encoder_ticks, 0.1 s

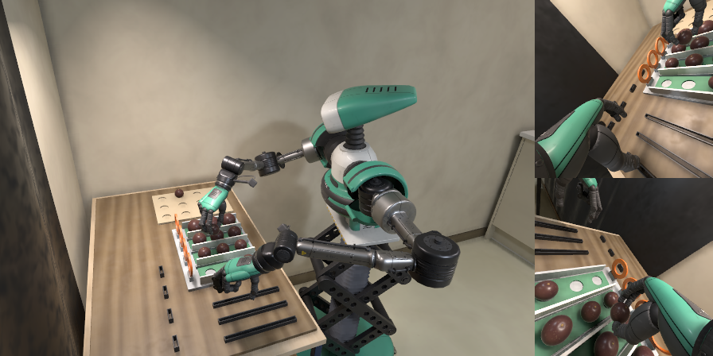R joints 67 19 -56 98 51 -73 15, 527 70 968, 6 6 -100, 66 74 9, 33, tips 15 22 124, 24 70 125, 6 70 125, -10 42 56, -22 41 51. L joints 86 98 -79 118 91 -46 0, 465 379 978, 9 -3 -100, -94 34 -10, 71, tips 14 -4 125, 24 -90 126, 7 -89 125, -10 -40 66, -21 -39 59. Torso joints 242. Base. Camera 501 1096 1681, -13 -88 -45, -99 12 4
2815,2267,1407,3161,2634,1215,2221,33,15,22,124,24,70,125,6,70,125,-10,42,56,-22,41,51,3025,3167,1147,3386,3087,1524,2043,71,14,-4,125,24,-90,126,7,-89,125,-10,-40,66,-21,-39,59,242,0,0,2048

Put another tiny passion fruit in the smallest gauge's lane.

2820,2199,1373,3155,2581,1202,2281,18,16,33,122,24,64,124,6,66,124,-10,42,56,-22,41,51,3025,3168,1146,3386,3088,1525,2043,71,15,-3,125,24,-90,126,7,-90,125,-10,-40,65,-21,-39,58,242,0,0,2048
